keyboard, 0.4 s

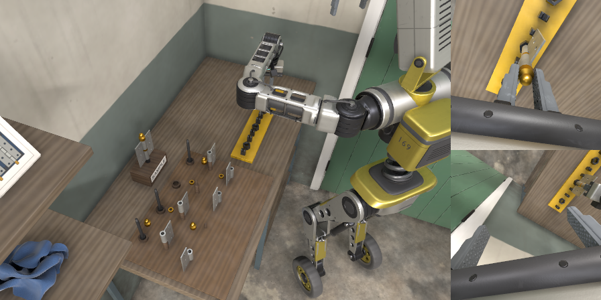R 420 605 1158, 0 100 0, -92 0 -40, 110. L 169 931 1134, 0 100 0, -99 0 12, 21. Base. Camera 1082, 0 76 65, 100 0 0

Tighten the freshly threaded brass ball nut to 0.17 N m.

L> r1 q5 z15
